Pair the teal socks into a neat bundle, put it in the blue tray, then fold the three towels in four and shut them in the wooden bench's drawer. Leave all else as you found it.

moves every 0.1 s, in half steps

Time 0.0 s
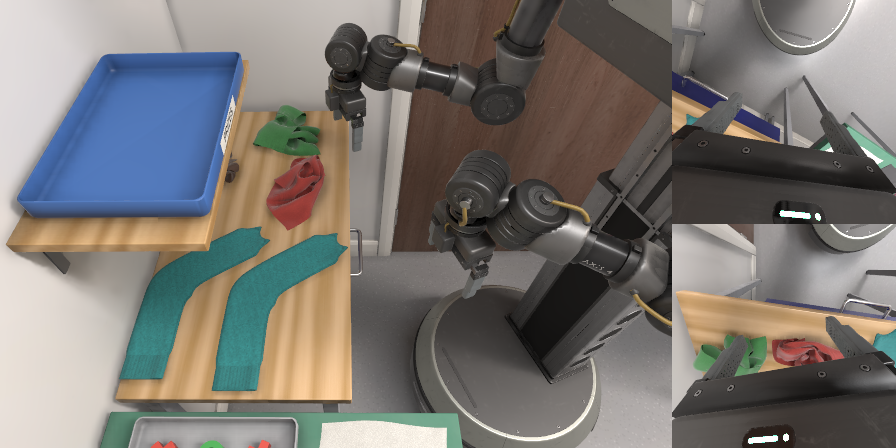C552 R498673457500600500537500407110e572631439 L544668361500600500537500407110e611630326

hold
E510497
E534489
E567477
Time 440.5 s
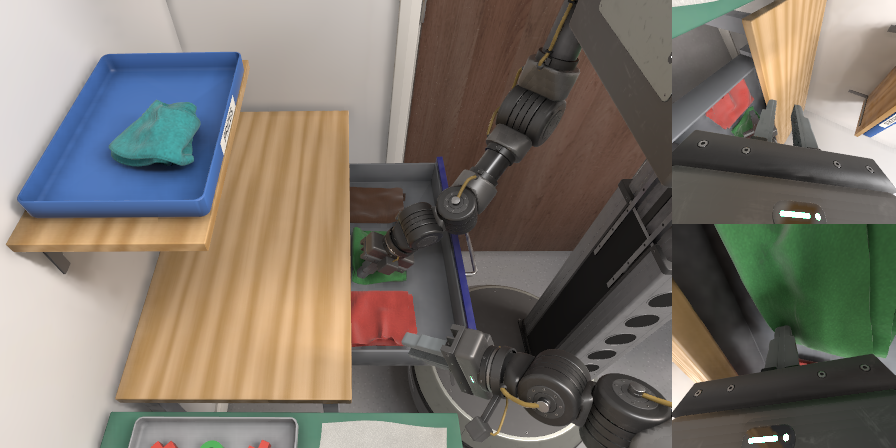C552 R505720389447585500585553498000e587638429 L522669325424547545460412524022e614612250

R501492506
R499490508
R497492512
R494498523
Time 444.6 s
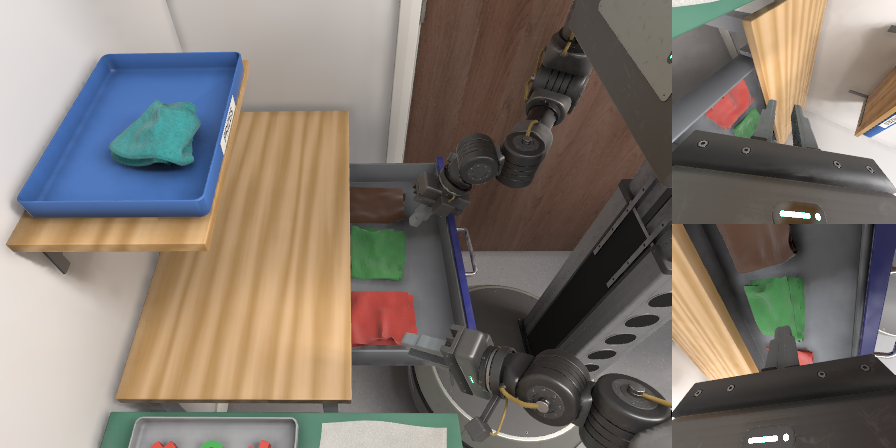C552 R536695407455590500590545499000e610640455 L522669325424547545460412524022e614612250

R571498486501500494500
R573498486501500492500e554494464
R575500486501500492500e577488451
R573500486501500492500e587480448
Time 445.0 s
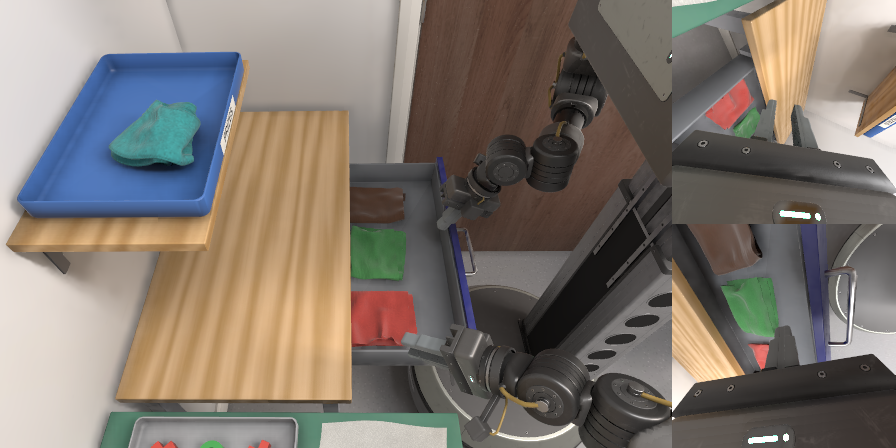C552 R552695404460592500592540499000e622638449 L522669325424547545460412524022e614612250

R569500486501500492500e585476448
R565500489499500492500e578474455
R559502491499502494500e568472462
R555512492501500494500e563470469
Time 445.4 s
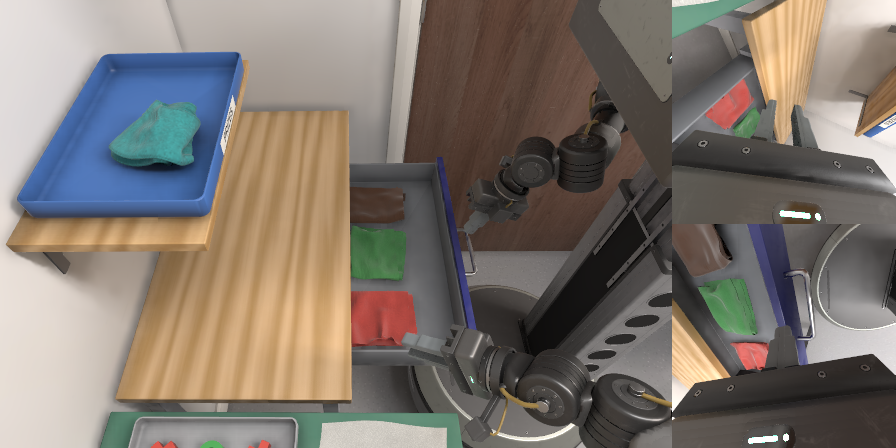C552 R566695401465594500594535499000e639633440 L522669325424547545460412524022e614612250

R552526494501500494500e551474484
R544538495500500496500
R532548497500500496500
R518554498
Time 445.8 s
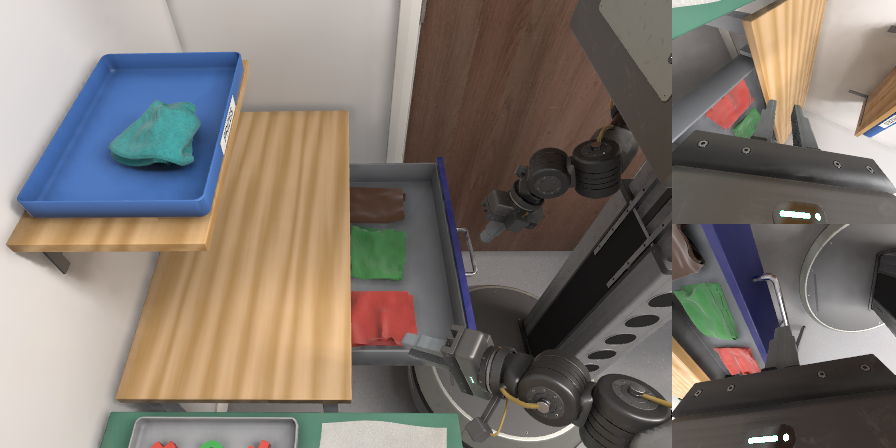C552 R575702400469595500595531499000e646629439 L522669325424547545460412524022e614612250

R506556501
R502558500
R502558500
R500546500
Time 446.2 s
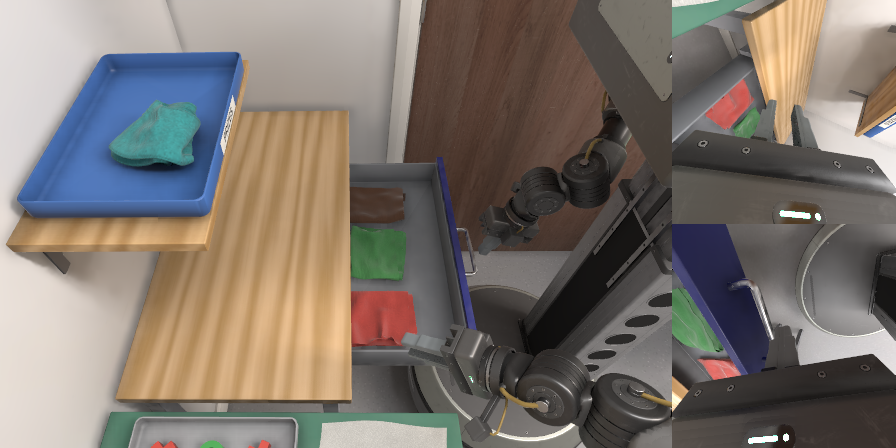C552 R576715400469595500595531499000e643631442 L522669325424547545460412524022e614612250

R500532502
R502518500
hold
hold
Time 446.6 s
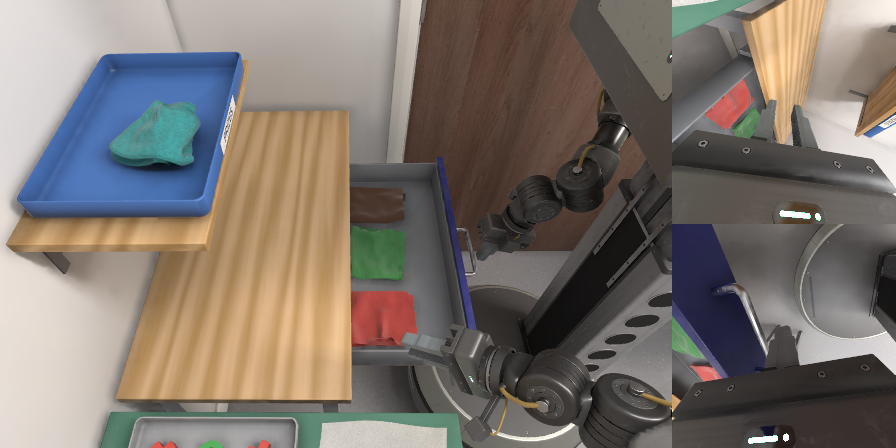C552 R576719400469595500595531499000e642632442 L522669325424547545460412524022e614612250

hold
R496498500
R490500501
R482500500500500502500
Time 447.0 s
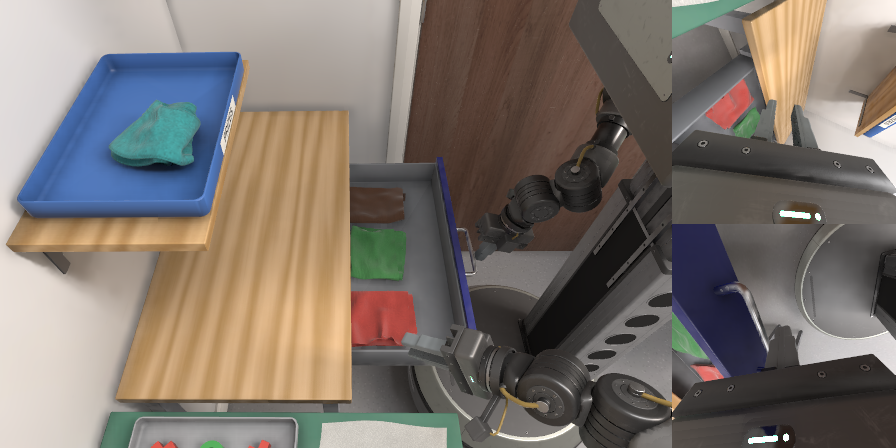C552 R575719400469595500595531499000e641632442 L522669325424547545460412524022e614612250

R478500500
R476500501500500502500
R472500501
R466500500500500504500
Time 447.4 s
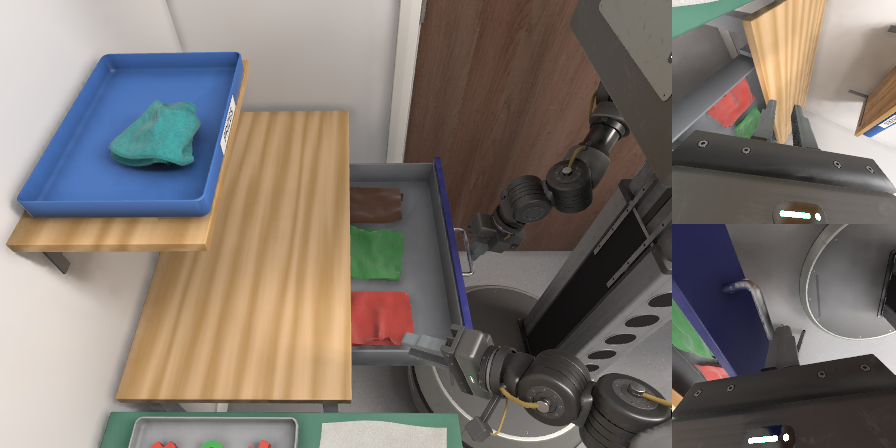C552 R570719400468595500595532499000e638633441 L522669325424547545460412524022e614612250

R460500500
R454500501499500506500
R446500502499500506500
R440498501501502506500
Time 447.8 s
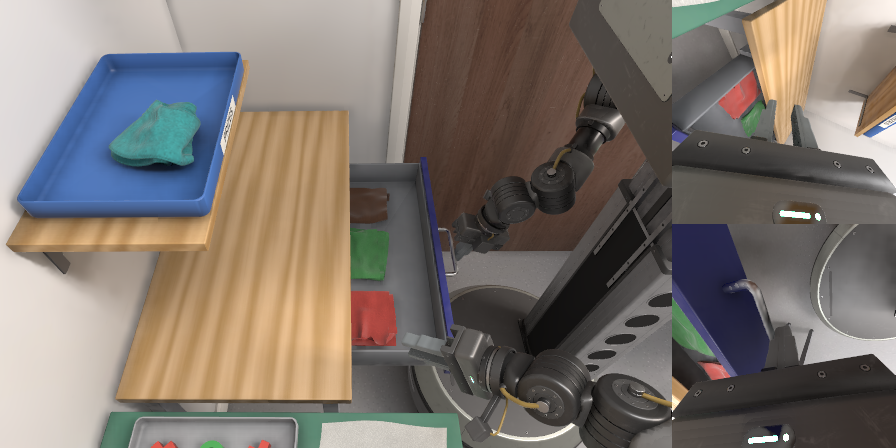C552 R560719400465594500593535499000e633635441 L522669325424547545460412524022e614612250

R436498501501502508500
R430498502499500508500
R428498502499500508500
R426498502501500508500
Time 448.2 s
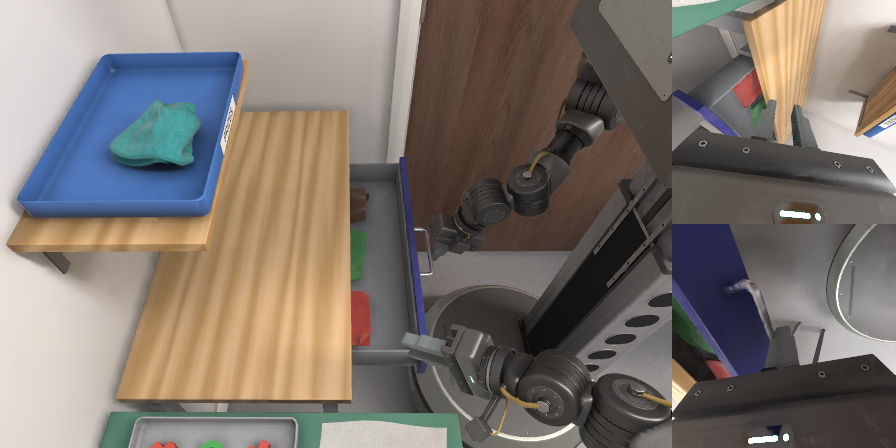C552 R546720400460592500592540499000e624638439 L522669325424547545460412524022e614612250

R428498502501500508500
R428498502499500506500
R430498504499502506500
R434498503501502508500
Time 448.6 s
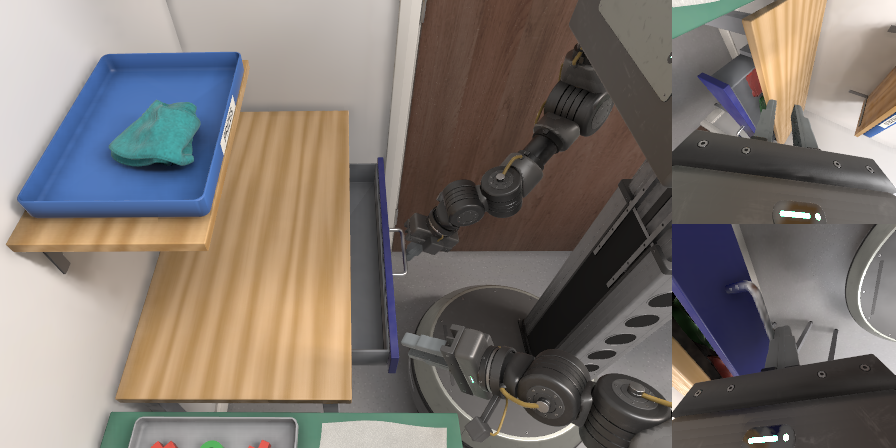C552 R531720400456590500590544499000e614639438 L522669325424547545460412524022e614612250

R438498503501500508500
R444498502501500506500
R452498501499500506500
R458498503
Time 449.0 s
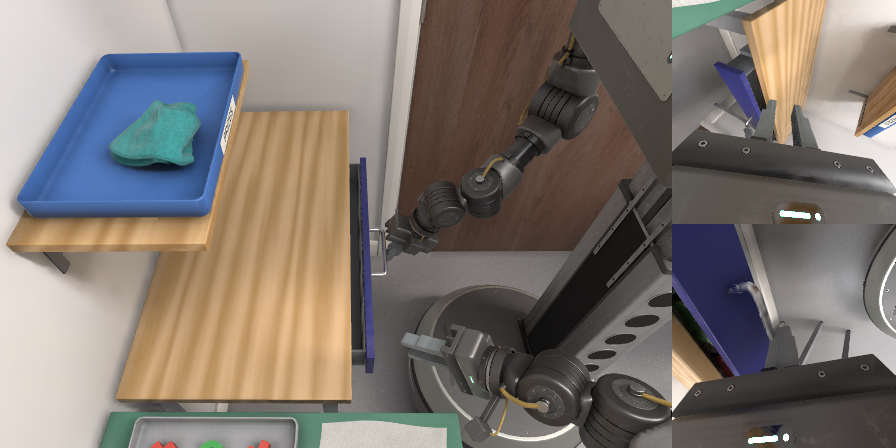C552 R520720400452588500588548499000e606640436 L522669325424547545460412524022e614612250

R462498502
R464498502500500502500
R466498502
R472498501500500502500
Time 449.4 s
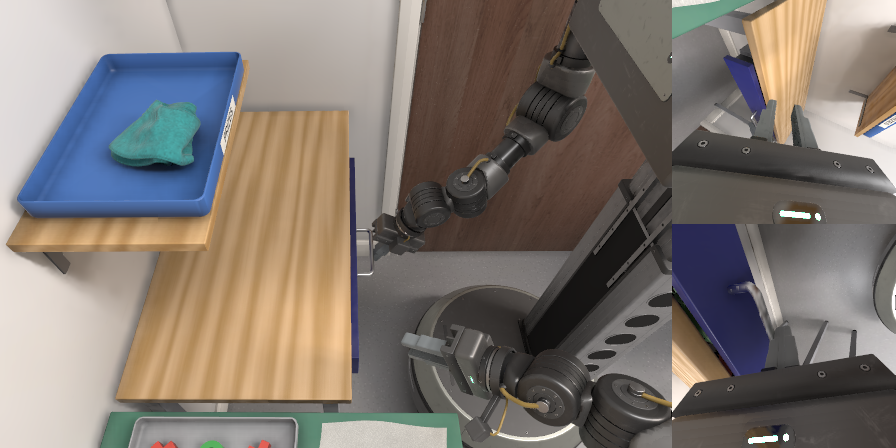C552 R512720401451587500587549499000e600640435 L522669325424547545460412524022e614612250

R478498502500502502500
R482498502
R484498502
R488500501
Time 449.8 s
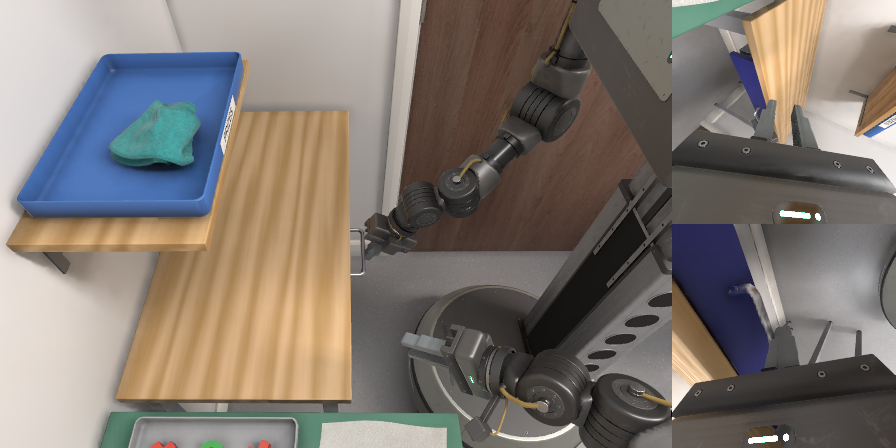C552 R508719401451587501587549498000e596640434 L522669325424547545460412524022e614612250

R492500501
R494500499
R496500498
hold
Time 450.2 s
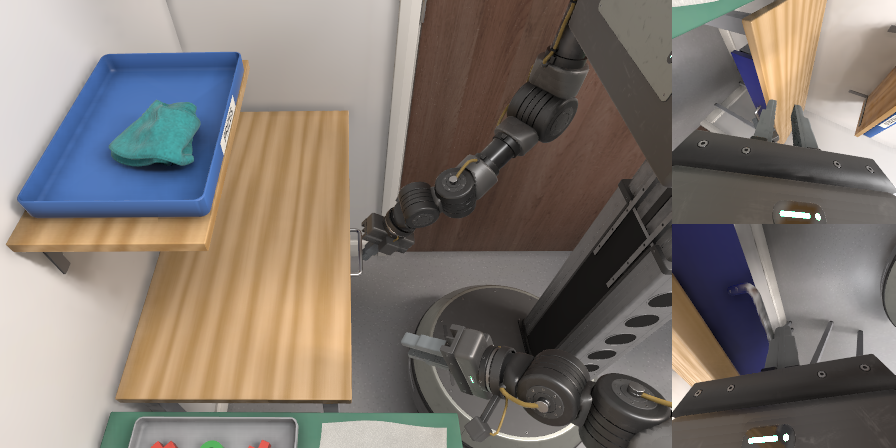C552 R507719401451587500587549498000e595639434 L522669325424547545460412524022e614612250

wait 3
R498500500
R496500500
R494500501
R496500500
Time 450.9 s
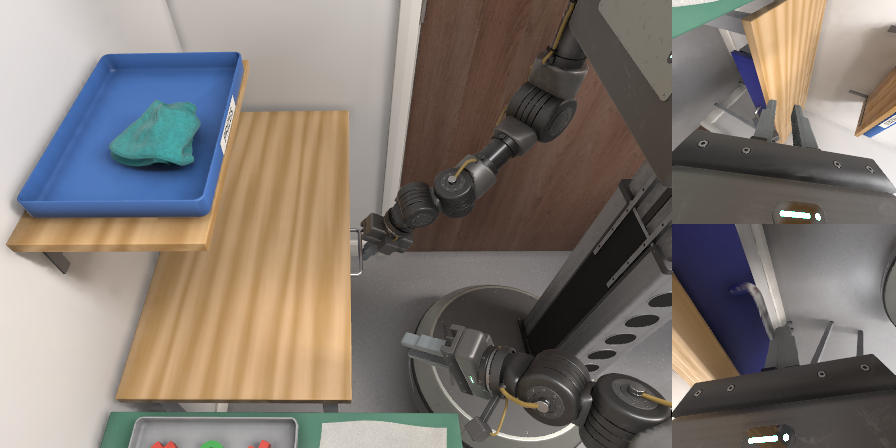C552 R506719401451587500587549499000e594639434 L522669325424547545460412524022e614612250

R496500500
hold
hold
R506496501500500502500
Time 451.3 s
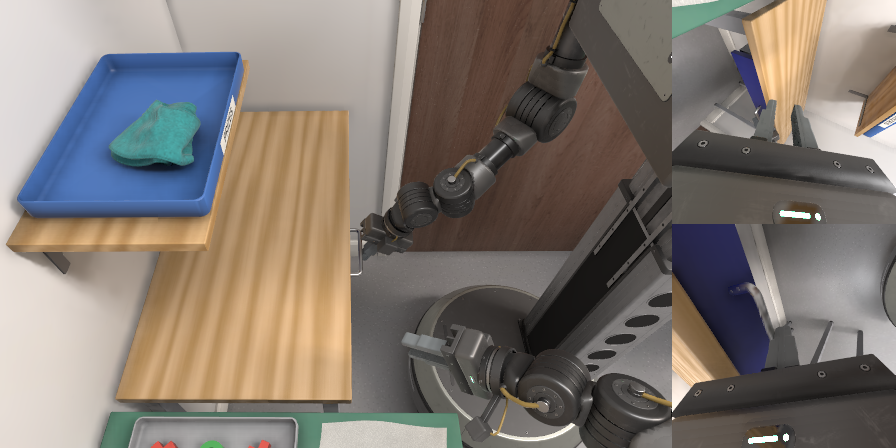C552 R506719401451587500587549499000e594639434 L522669325424547545460412524022e614612250

R517492504e524502501
R535488506
R545484507500500502500
R549482509
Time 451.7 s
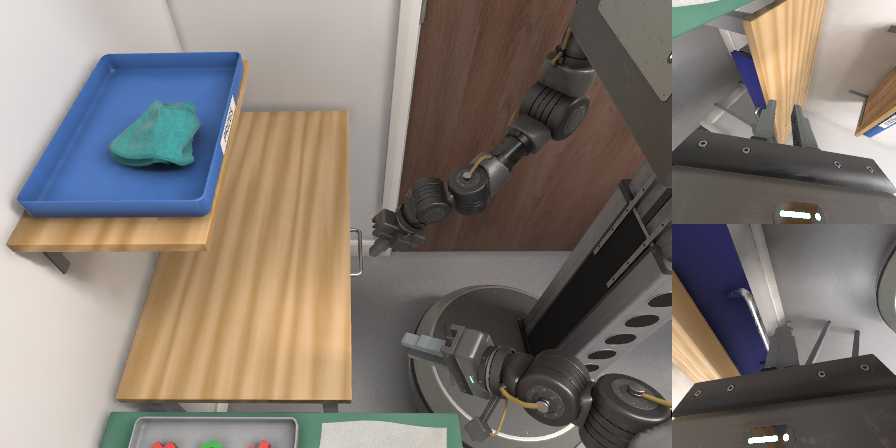C552 R513717402450586500586550499000e601640436 L522669325424547545460412524022e614612250

R543478509500500502510 L500500500500500500507
R538472514498498504509
R533464523499498506517 L500500500500500500512
R534452531501498508500
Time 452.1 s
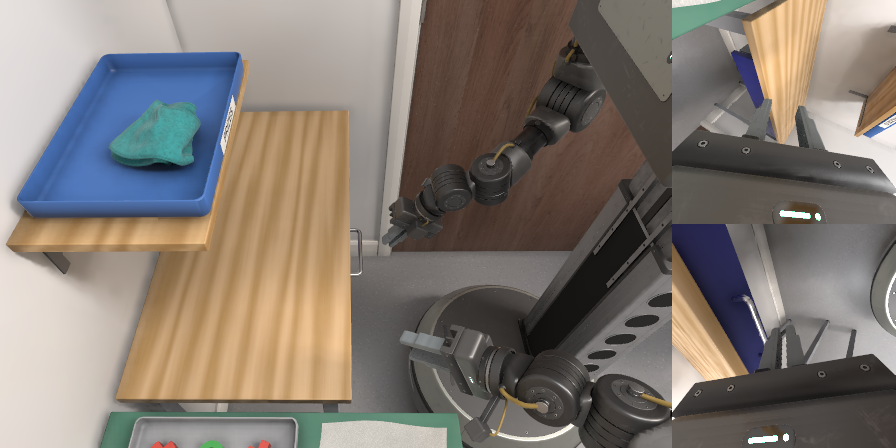C552 R522710406447585499585553499008e611640442 L522669325424547545460412524034e614612250

R532442539501498510518 L500498502500500500505
R531432547499496512500
R530428551499496512509 L500500500500500500505
R528424553499496512500
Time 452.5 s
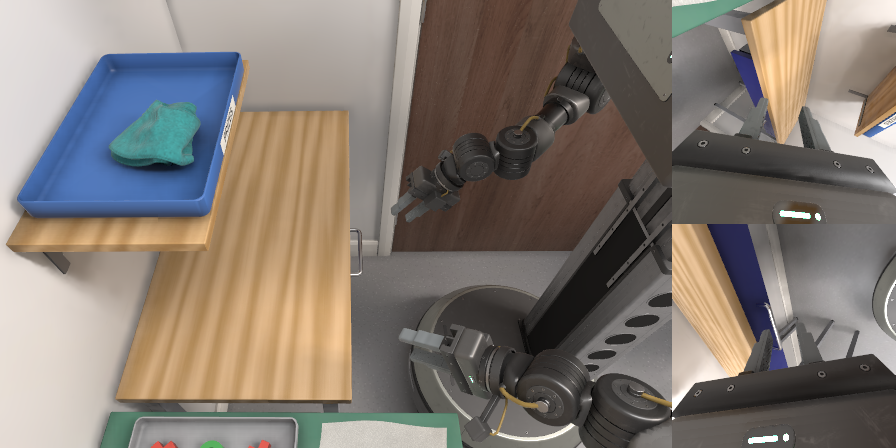C552 R529695415440580498580560501034e623638454 L522669325424547545460412524044e614612250

R526422555499496512509 L500500500500500500505
R524424554499496512500
R522430550501496512509 L500500500500500500506
R517438544501498510500
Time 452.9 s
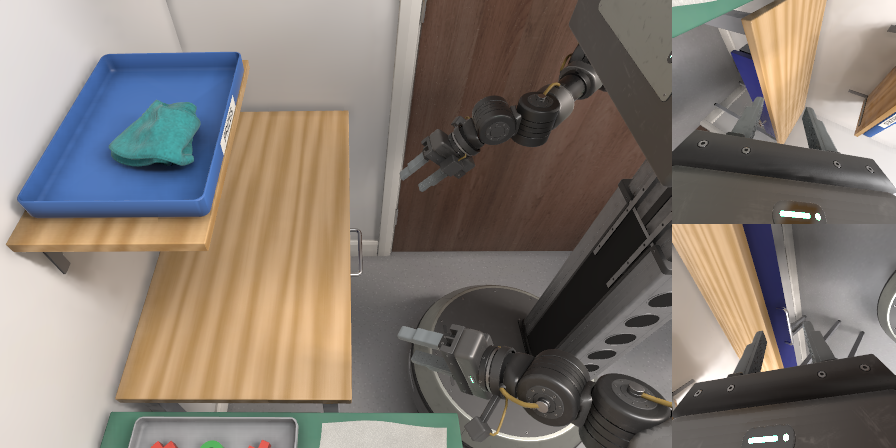C552 R534679426434575496575566504052e632633466 L522669325424547545460412524055e614612250

R514446539501498510508 L500500500500500500505
R509462527499498508500
R506476517499498506500
R503490510500498504500
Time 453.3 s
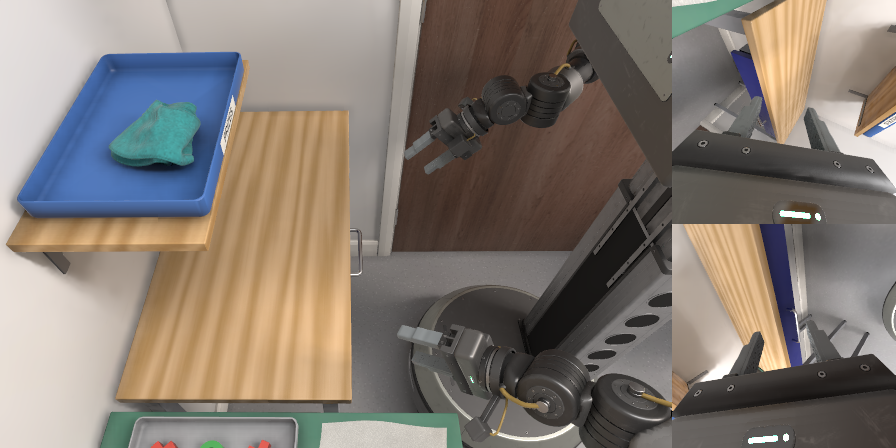C552 R536672431431572494572570505060e636630474 L522669325424547545460412524060e614612250

R500496504
hold
hold
hold
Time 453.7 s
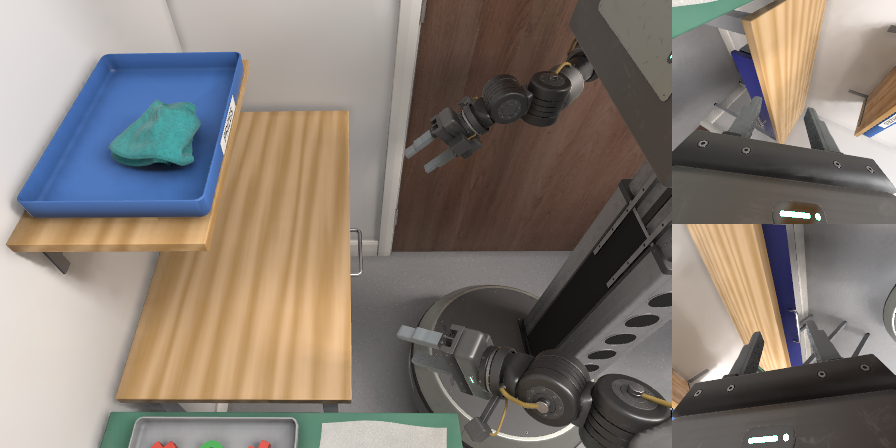C552 R536672432430571494571570505060e637629475 L522669325424547545460412524060e614612250

hold
hold
hold
hold
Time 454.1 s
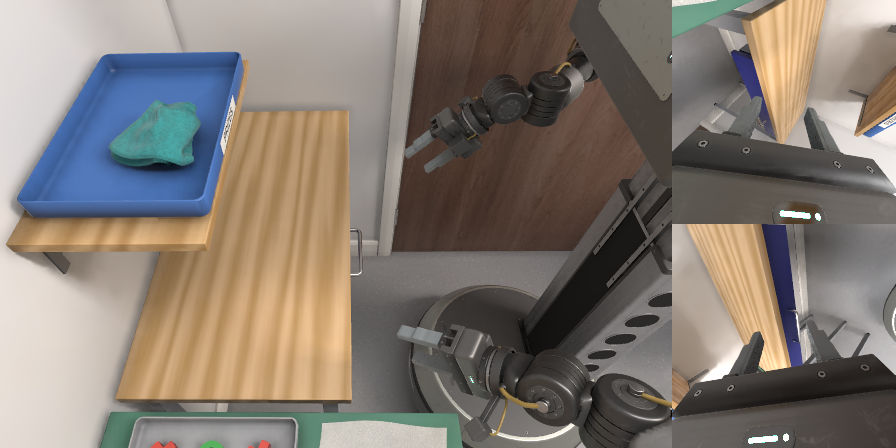C552 R536672432430571494571570505060e637629475 L522669325424547545460412524060e614612250

done
